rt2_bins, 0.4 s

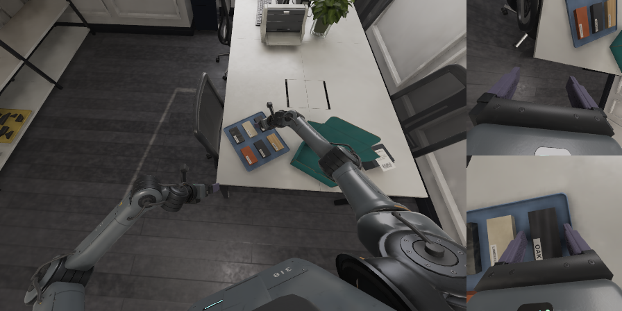R 667 -382 24, 54 8 -84, 14 -99 0, 74. L 370 47 174, 19 -41 -89, -39 -87 31, 94. Base. Camera 213 -20 854, 35 -13 -93, -35 -94 0

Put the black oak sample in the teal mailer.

0 128 128 127 128 128 126 157 128 128 128 128 128 128 0 128 128 128
